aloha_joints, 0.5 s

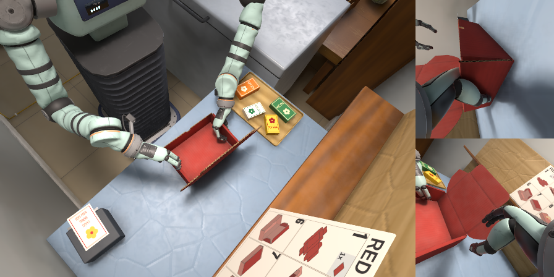R joints 25 14 -4 110 54 -81 12, 541 -142 174, 32 19 -93, 80 48 37, 51, tips 12 8 104, 18 72 105, 3 72 105. L joints 70 46 -101 87 -11 -20 59, 554 113 21, 62 7 -78, -18 98 -5, 5, tips 7 -33 104, 16 -49 104, 4 -52 104. Torso joints 267. Base. Camera 727 -235 903, -22 30 -93, 65 75 9
[1.216, 0.801, -1.756, 1.527, -0.193, -0.352, 1.022, 0.06, 0.007, -0.033, 0.104, 0.016, -0.049, 0.104, 0.004, -0.052, 0.104, 0.435, 0.250, -0.069, 1.922, 0.938, -1.409, 0.209, 0.64, 0.012, 0.008, 0.104, 0.018, 0.072, 0.105, 0.003, 0.072, 0.105, 0.267, 0.000, 0.000, 0.000]

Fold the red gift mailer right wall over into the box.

[1.191, 0.800, -1.733, 1.518, -0.225, -0.353, 1.020, 0.30, 0.009, -0.018, 0.103, 0.016, -0.061, 0.105, 0.004, -0.062, 0.105, 0.437, 0.249, -0.070, 1.920, 0.938, -1.409, 0.209, 0.65, 0.012, 0.007, 0.104, 0.018, 0.072, 0.105, 0.003, 0.072, 0.105, 0.266, 0.000, 0.000, 0.000]
